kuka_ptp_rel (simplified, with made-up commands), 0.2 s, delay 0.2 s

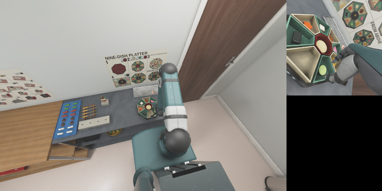R joints 10 68 132 -60 -21, 420 -64 70, 5 -23 -97, 99 11 2, 25, tips 15 19 125, 15 74 125, 6 43 74. Torso joints 865. Base. Camera 10 159 985, 55 -11 -83, -20 -98 0

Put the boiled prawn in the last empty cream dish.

PTP_REL {A1 0.16, A2 -0.83, A3 -7.18, A4 8.56, A5 7.08}
GRIP(11.8)
SET_thumb({thumb_x 0.6, thumb_y 1.7, thumb_z 0.1})
SET_index({index_x 0.6, index_y -1.4, index_z 0.0})
SET_middle({middle_x 0.3, middle_y 0.3, middle_z -0.9})
